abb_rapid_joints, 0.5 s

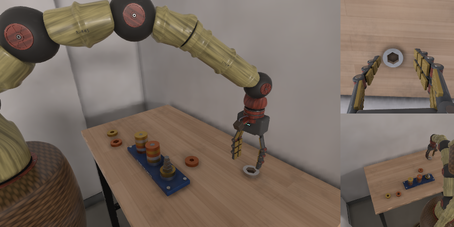R joints 39 53 19 53 0 55 -26, 631 -477 69, -1 1 -100, 22 98 1, 76. Torso joints 327. Base. Camera 3 -643 533, 70 58 -41, 62 -79 -6
MoveAbsJ [38.6,53.1,19.3,53.5,0.3,54.5,-26.4], vmax, fine, tool0;
g_MoveTo 75.5;
Set_torso [327.2];
Set_base [0.0,0.0,0.0];

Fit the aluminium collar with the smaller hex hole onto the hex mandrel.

MoveAbsJ [38.9,57.9,17.7,49.0,0.2,55.1,-27.1], vmax, fine, tool0;
